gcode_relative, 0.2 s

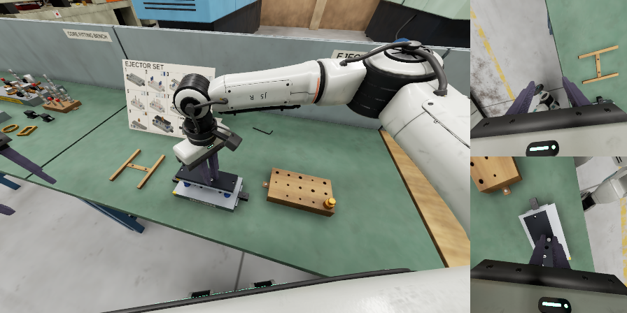R 417 32 98, 0 0 -100, -64 76 0, 18. L 376 441 171, 0 0 -100, 87 -50 0, 72. Base. Head -7 49. Camera 148 -9 496, 65 -8 -75, -12 -99 0

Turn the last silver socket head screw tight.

T1 G91 G1 X-0.8 Y0.4 Z0.1 A0.1 B-0.3 C0.3 S0.0
